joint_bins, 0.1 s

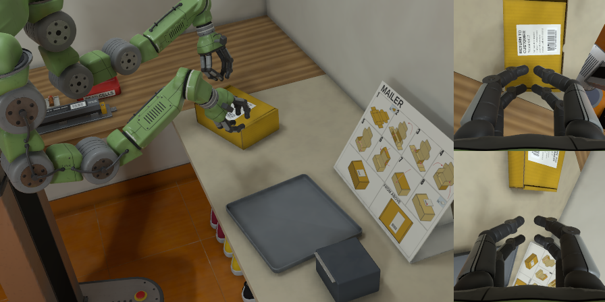R joints -31 -8 64 61 34 -92 15, 571 126 177, 49 41 -77, 54 55 64, 15, tips 18 -15 147, 18 16 147, -18 16 146, -18 -16 147. L joints 36 6 72 31 74 -138 61, 528 421 162, 21 -28 -94, -80 -61 0, 7, tips 18 14 144, 18 -9 145, -18 -12 144, -18 12 144. Torso joints 710. Base. Camera 564 -1337 1134, -2 81 -59, 99 -5 -10

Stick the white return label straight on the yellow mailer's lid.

128 127 132 125 128 129 128 30 128 128 128 128 128 128 128 128 128 128 128 128 114 135 117 130 109 129 136 56 128 128 128 128 128 128 128 128 128 128 128 128 127 128 128 128
